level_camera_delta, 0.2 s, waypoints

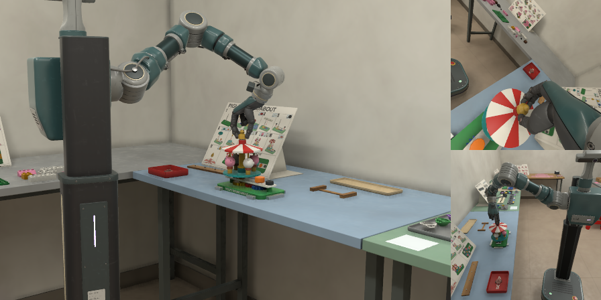R 63 233 1882, 1 100 0, -81 1 58, 18, tips 16 32 123, 23 67 125, 6 64 124, -10 43 56, -22 42 51. Base. Camera 424, 0 15 99, 100 0 0

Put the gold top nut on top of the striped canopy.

R497502498501560501485t505515495i499493498m500495498r500500500l501499501 B500500500
